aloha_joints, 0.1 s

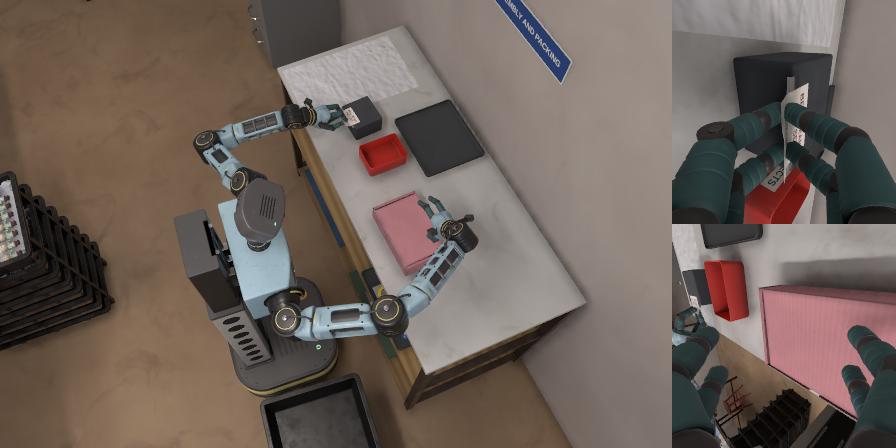R joints 105 25 -102 59 -35 72 -67, 585 -31 958, -5 70 -71, 5 -71 -71, 99, tips 19 -58 131, 19 58 131, -19 59 131, -19 -57 131. L joints 126 122 -121 126 -122 45 20, 467 495 880, 84 11 -53, 53 7 85, 0, tips 18 6 131, 19 -5 131, -19 -4 130, -19 7 130. Torso joints 542. Base. Camera 90 -712 2519, 12 44 -89, 95 -32 -3
[2.201, 2.127, -2.107, 2.193, -2.128, 0.794, 0.354, 0.00, 0.018, 0.006, 0.131, 0.019, -0.005, 0.131, -0.019, -0.004, 0.130, -0.019, 0.007, 0.130, 1.835, 0.438, -1.774, 1.023, -0.612, 1.261, -1.171, 0.89, 0.019, -0.058, 0.131, 0.019, 0.058, 0.131, -0.019, 0.059, 0.131, -0.019, -0.057, 0.131, 0.542, 0.000, 0.000, 0.000]

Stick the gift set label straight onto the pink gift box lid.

[2.204, 2.073, -2.038, 2.180, -2.047, 0.914, 0.352, 0.00, 0.018, -0.010, 0.122, 0.019, 0.016, 0.118, -0.019, 0.017, 0.117, -0.019, -0.014, 0.118, 1.838, 0.442, -1.775, 1.030, -0.613, 1.259, -1.169, 0.89, 0.019, -0.058, 0.132, 0.019, 0.058, 0.131, -0.019, 0.058, 0.131, -0.019, -0.058, 0.131, 0.542, 0.000, 0.000, 0.000]
